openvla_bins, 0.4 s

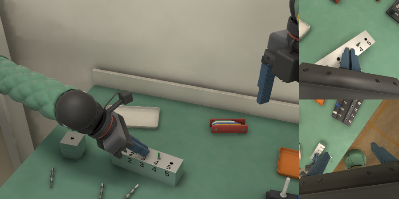R 216 25 534, 0 83 56, 43 50 -75, 110. L -17 124 859, 67 49 56, 27 54 -79, 3. Camera 655, 0 -83 -56

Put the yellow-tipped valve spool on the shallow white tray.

128 128 128 128 128 128 255 128 122 124 128 128 128 1
